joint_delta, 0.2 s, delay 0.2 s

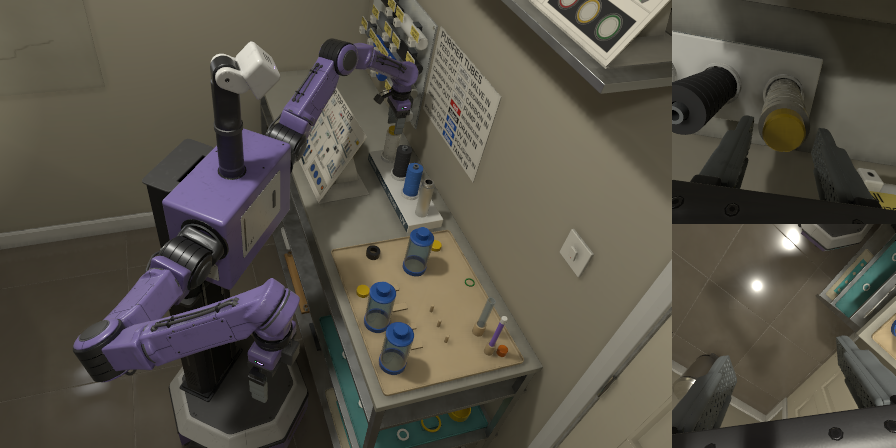R joints 169 78 43 108 -1 -156 95, 380 -408 400, 0 0 -100, 0 100 0, 94. L joints 169 48 -60 75 5 -68 -4, 252 748 187, 0 0 -100, -64 77 0, 56. Torso joints 825. Base. Camera 644 -883 1366, -23 66 -72, 91 40 7

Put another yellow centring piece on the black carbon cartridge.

R499499501499499501498500 L510375527657507544547500 B500500500
